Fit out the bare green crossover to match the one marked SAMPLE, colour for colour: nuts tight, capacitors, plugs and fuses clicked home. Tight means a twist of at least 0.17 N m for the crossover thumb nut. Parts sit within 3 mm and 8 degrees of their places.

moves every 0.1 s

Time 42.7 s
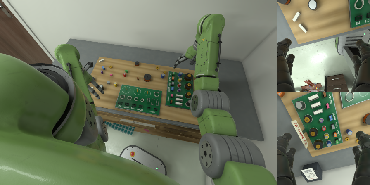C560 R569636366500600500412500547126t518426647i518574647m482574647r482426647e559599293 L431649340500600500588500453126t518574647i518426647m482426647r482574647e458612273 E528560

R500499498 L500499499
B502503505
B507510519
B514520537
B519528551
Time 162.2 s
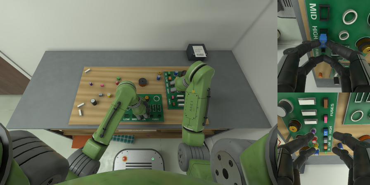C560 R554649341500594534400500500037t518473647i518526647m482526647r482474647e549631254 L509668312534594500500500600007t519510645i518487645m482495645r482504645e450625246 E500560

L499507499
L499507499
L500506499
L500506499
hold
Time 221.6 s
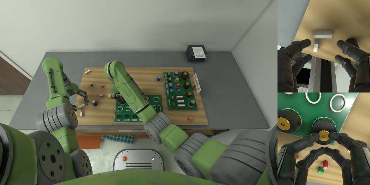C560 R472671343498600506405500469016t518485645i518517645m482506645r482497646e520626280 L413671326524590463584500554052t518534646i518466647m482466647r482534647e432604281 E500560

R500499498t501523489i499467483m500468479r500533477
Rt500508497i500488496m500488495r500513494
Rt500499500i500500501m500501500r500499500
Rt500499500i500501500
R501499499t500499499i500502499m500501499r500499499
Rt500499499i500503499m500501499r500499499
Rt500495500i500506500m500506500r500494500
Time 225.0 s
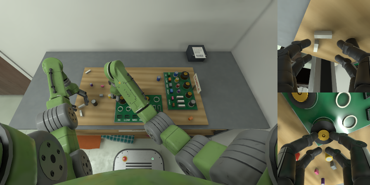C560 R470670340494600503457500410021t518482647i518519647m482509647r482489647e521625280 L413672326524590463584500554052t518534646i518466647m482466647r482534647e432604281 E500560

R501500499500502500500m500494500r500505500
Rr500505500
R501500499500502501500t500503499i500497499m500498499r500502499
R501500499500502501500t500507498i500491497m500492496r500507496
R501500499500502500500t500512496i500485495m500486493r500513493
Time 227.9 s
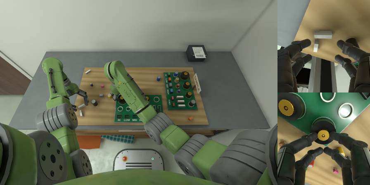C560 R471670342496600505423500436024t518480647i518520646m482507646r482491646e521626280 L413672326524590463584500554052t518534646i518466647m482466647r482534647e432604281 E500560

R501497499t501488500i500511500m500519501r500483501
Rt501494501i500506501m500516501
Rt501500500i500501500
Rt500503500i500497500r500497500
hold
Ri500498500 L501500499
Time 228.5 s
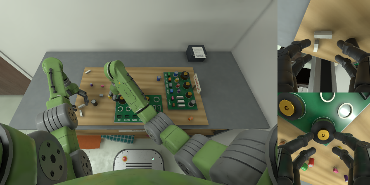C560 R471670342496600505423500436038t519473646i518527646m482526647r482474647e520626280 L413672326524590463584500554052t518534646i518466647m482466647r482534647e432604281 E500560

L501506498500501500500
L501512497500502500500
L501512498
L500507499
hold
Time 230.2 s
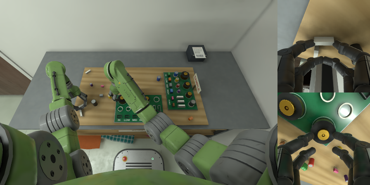C560 R471670342496600505423500436037t518473646i518526646m482526647r482474647e520626280 L413677325523590463585500552033t518524646i518475646m482495639r482504638e432607280 E500560

R501486499 L501497499t500470487i500542479m500519490r500481491
R505475499500501500500 L500493501t500471488i500540481m500518491r500483492
R521470499501504501500 L499487508500502500500t500473489i500538483m500516492r500484492
R540469499502507502500 L500482517500504500500t500475490i500536485m500514493r500486493
R552476499502508502500 L511479526500512500500t501477491i500534486m500512494r500489494
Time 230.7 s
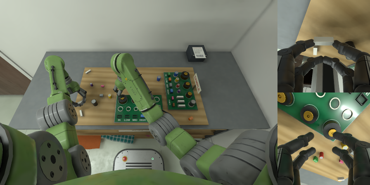C560 R483656342494599508419500442037t518473646i518526646m482526647r482474647e525624278 L413671331521590461588500548034t518524646i518475646m482494641r482505640e432603284 E500560

R558483499503509502500 L525478532500521500500t501478492i500532487m500510495r500491495
R560488499503510502500 L537481528501525501500t500480493i500530488m500509496r500492496e519492522
R561491499503511501500 L545486520501525500500i500529489m500508496r500493497e525497514
R560492498503511501500e513501491 L548490513501525500500t500481494m500507497e527498509
R560494497503510501500 L549491509501525500500i500528490r500494497e528498506
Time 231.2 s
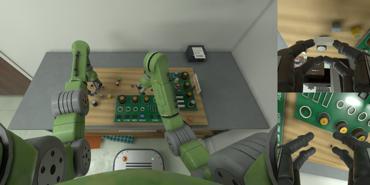C560 R514651342492598516409499458037t518473646i518526646m482526647r482474647e539627269 L434664343501590457600500502034t518525646i518475646m482494641r482505641e442599294 E500560

R560495498504510501500 L550494506500525500500t500481494m500506497e529499504
R560496498504511500500 L551495505500524500500t500482494i500526491r500495498e528500504
R559497498503511500500 L552495503500524499500t500483495i500525492m500504498r500497499e528501502
R557498498503510500500e507501496 L552496500500524499500t500484495i500523493m500503499r500498499e528501500
R556498498503510500500e506500497 L552496498500524500500t500485495i500522493m500502499r500498499e529501499
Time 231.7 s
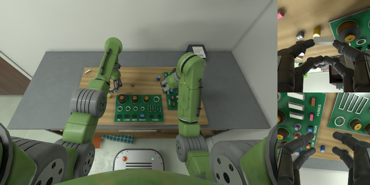C560 R545648341493597524403499476037t518473646i518526646m482526647r482474647e548629262 L461660345481590461590500457035t518525647i518474647m482493642r482506641e457598294 E500560

R555498498504510500500e506499497 L552497496500524500500t500486496i500521494m500501500r500499500e529499498
R555499497504510500500e505499497 L552498494500524499500t500487496i500520494m500499500r500501500e529500496
R555500497504510499500e505499498 L552498492500525499500i500519494e528503495
R552501498504509499500e507491493 L552499490500526499500t500488496i500518494m500499500r500502500e528506493
R547501498504508499500e507492496 L551500488500526500500r500501500e528505491
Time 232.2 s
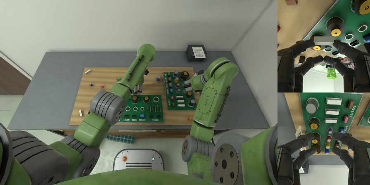C560 R575649341497595531400499493037t518473646i518526646m482526647r482474647e553629259 L489661342464590474559500419035t518525647i518474647m482492642r482508642e473600291 E500560

R537502498503507499500e506499499 L549500485500527500500t500486496i500521494m500502500r500498500e527502489
R526504498502505499500 L548501482500528499500t500484495i500523493m500504499r500496499e525502485
R513501499502503499500 L545502478500529499500t500483495i500524492m500505498r500495498e520504480
L537505472500529499500t500484495i500523493m500503499r500497499e514507475
L519508467500523499500t500486496i500520494m500500499r500499500
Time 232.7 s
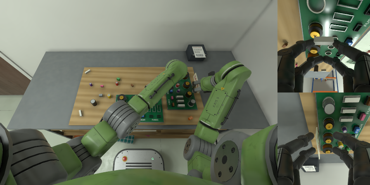C560 R584649340500594534400500500037t518473646i518526646m482526647r482474647e555628258 L513661331456590496510500400035t518525647i518474647m482493642r482506642e485601281 E500560

L501513466500515499500t500488497i500518495m500498501r500502501
R498499499500500500500 L495520478500507500500t500489497i501516495m500497501r500503501e490511483
R499499499 L497523493t500490497i501515496m500497501r500504501
L499517500499500500500i501514496m500496501r500504501
R500500500 L500507500i501514496
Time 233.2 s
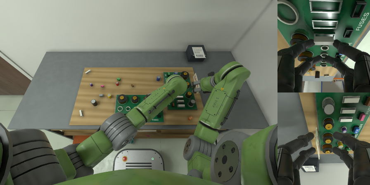C560 R585650341500594534400500500037t518473646i518526646m482526647r482474647e555628259 L512671324456590500500499400035t518525647i518474647m482489643r482510643e482608273 E500560

L500501499t500488496i501518495m500502499r500498499
Lt500486495i501520493m500505498r500495498
Lt500484495i501522493m500507498r500493498
Li501522493m500505498r500495498
Lt500485495i501522493
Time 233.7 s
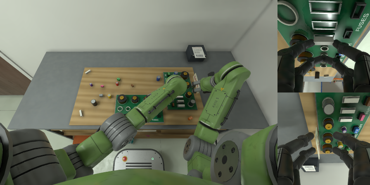C560 R585649341500594534400500500037t518473646i518526646m482526647r482474647e555628259 L512672324456590500500500400035t518525647i518474647m482493642r482506641e482608273 E500560

Lt500487496i501520494m500500499r500500499
R499499500 L499500500t500488497i501518495m500498501r500502501
R498499500 L498499500i501517495
L498499499t500487496i501519495m500499501r500501501
Li501518495
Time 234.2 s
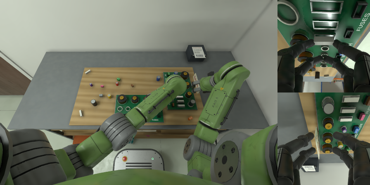C560 R584650341500594534400500500037t518473646i518526646m482526647r482474647e555628259 L512672324456590500500499400035t518525647i518474647m482491642r482508642e482608273 E500560

Lt500489496i501517495m500499500r500501500
Lt500490497i501516496m500498501r500502501
Li501515496m500497501r500503501
L498500498500502500500t500488496i501517495m500499500r500500501
L497500497t500487496i501519494m500502499r500498499
L498501498i501520493m500504498r500496498
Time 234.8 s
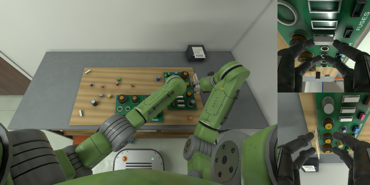C560 R584650341500594534400500500037t518473646i518526646m482526647r482474647e555628259 L512672323456590500498499400035t518525647i518474647m482490643r482509643e481609272 E500560

L499503499t500487496i501520494
L499504499i501519494
L499504499i501519494r500499500
L499504499i501519494m500500501r500500501
L499503499i501519494
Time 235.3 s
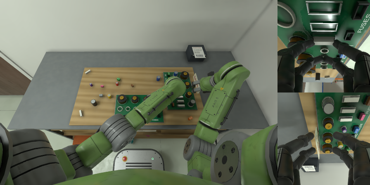C560 R584650341500594534400500500037t518473646i518526646m482526647r482474647e555628259 L511674323456590500498499400035t518525647i518474647m482492642r482507642e481610272 E500560

Li501519494
Lt500490497i501515496m500496501r500504501
Li501514496
Lt500491497i501514496m500496501r500504501
Lt500489497i501516496m500501500r500500499
Lt500485495i501521493m500506497r500494497
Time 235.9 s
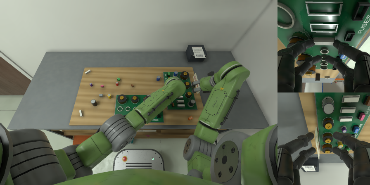C560 R584650341500594534400500500037t518473646i518526646m482526647r482474647e555628259 L512674324456590500498499400035t518525647i518474647m482488643r482511643e481610272 E500560

Lt500483494i501525491m500510496r500491496
Li502525491
L499500498i502524492m500504499
Lt500484495i502523492m500502499r500497499
Lt500485496i502522493r500498500
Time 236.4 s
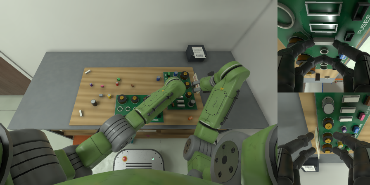C560 R584650341500594534400500500037t518473646i518526646m482526647r482474647e555628259 L512674323456590500498500400035t518525647i518474647m482493642r482506641e481610272 E500560

Lt500489497i501517496m500501500r500499500
L499499499t500496499i500506499m500501500r500499500
Lt500501500i500499500m500499500r500500499
L498499499t500501500r500501500
Lt500502500i500499500m500498500r500502500
Lt500502500i500498500m500498500r500503500
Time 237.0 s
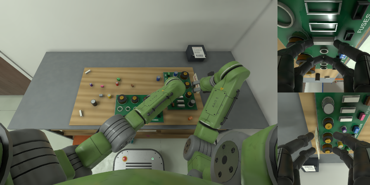C560 R584650341500594534400500500037t518473646i518526646m482526647r482474647e555628259 L511674323456590500498499400039t518527647i518472647m482492642r482508642e481610272 E500560

Lt500506499i500495499m500491501r500509501
Lt500509499i500490499m500480503r500520503
Lt500506500i500493499m500479504r500521504
Lt500502500i500498500m500484503r500517503
L499493499t500494500i500508500m500500502r500500502
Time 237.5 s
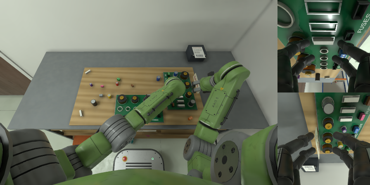C560 R584650341500594534400500500037t518473646i518526646m482526647r482474647e555628259 L511674323456590500498499400055t518535646i518464646m482471646r482529645e481610272 E500560

L499481500t500489500i500512500m500503501r500497501
L489475504500501499500t500494500r500496501
L468479514500503499500t500495500i500505500m500503500r500497500
L451486521500504499500t500497499i500504499m500506499r500495499
Re500499501 L445491524500504499500t500489497i500514495m500517495r500484495e473513497
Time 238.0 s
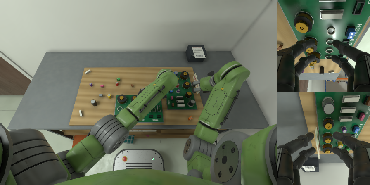C560 R584650341500594534400500500037t518473646i518526646m482526647r482474647e555628259 L499665329458591502494500400034t518525646i518475646m482476646r482524646e473608271 E500560

L444495525500504499500t500498500i500503500m500503500r500497500
L444497525500504499500t500502501i500497501m500496501r500503501
L445497525500504499500r500508503
L445498524500505499500
L445499524501505499500
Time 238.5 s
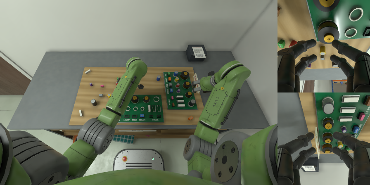C560 R584649341500594534400500500037t518473646i518526646m482526647r482474647e555628259 L470662343462592504486499401031t518524646i518477646m482477646r482523647e462614271 E500560

L444501525501504499500
L444501526500504499500
L445502525500505500500
L445503525501505500500
L445504525501505499500
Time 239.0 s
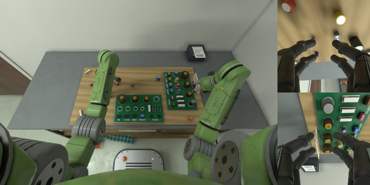C560 R584649341500594534400500500037t518473646i518526646m482526647r482474647e555628259 L440663357464593507478499402032t518524646i518476646m482476646r482524647e453617277 E500560

L447505524501504499500
L450507523501504499500
L459509519501504499500
L470510513
L483509507501502500500
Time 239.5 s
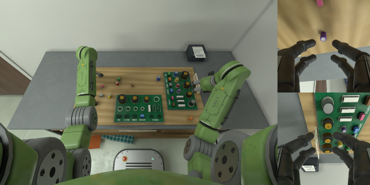C560 R585649341500594534400500500037t518473646i518526646m482526647r482474647e556628258 L416668368467594509472499404032t518524646i518476646m482476646r482524647e445617286 E500560

L493504503
Le499504503
hold
hold
L501507499t500496500i500504500m500504500r500494499
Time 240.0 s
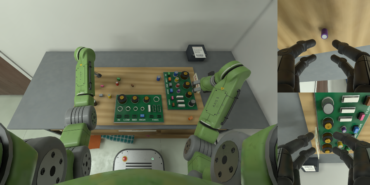C560 R584649341500594534400500500037t518473646i518526646m482526647r482474647e556628259 L414669369467594510471500404032t518524646i518476646m482476646r482524647e444618287 E500560

L501514498r500494499
L501514498t500496500m500504500r500495500
L500508499t500496500i500504500m500504500r500496500
L500503499t500496500i500504500m500504500r500496500
Lt500496500i500504500m500504500r500495500
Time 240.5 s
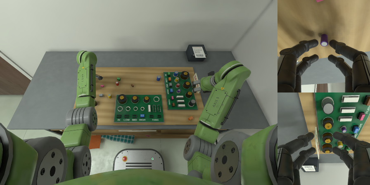C560 R584649341500594534400500500037t518473646i518526646m482526647r482474647e556628258 L415675369467594510471500404020t518518646i518482646m482482646r482517646e445620286 E500560

Lt500496500i500504500m500504500r500496500
Lt500496500i500504500m500504500r500496500
L500500499t500496500i500504500m500504500r500495500
Lt500501500i500499500m500504500
Lm500504500r500495500
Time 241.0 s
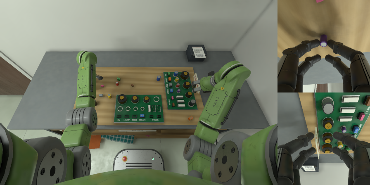C560 R584649341500594534400500500037t518473646i518526646m482526647r482474647e556628258 L415675369467594510471500404014t518514647i518485647m482487646r482510646e445620286 E500560

Lm500504500r500495500
Lm500505500r500495500
Lm500505500r500496500
Lm500505500
Lt500493498i500510497m500509496r500490496
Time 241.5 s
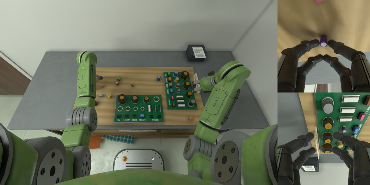C560 R584649341500594534400500500037t518473646i518526646m482526647r482474647e556628258 L415675369467594510471500404016t518515646i518483646m482492647r482506647e445620286 E500560

Lt500481491i500527487m500526484r500473483
L501498499t500499500i500501500m500503499r500497499
Lt500488495i500517493m500520490r500480489
Lt500477487i500532481m500535477r500466476
Lt500469481i500542471m500543465r500457464
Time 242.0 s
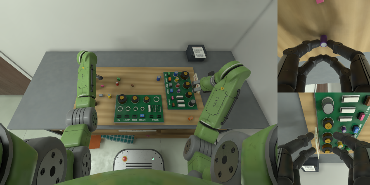C560 R584649341500594534400500500037t518473646i518526646m482526647r482474647e556628258 L415675369467594510471500404010t518512646i518487646m482495646r482505646e445620286 E500560

Lm500542466r500458465
L500498499t500471482
L500496499
L503490497
L508481495
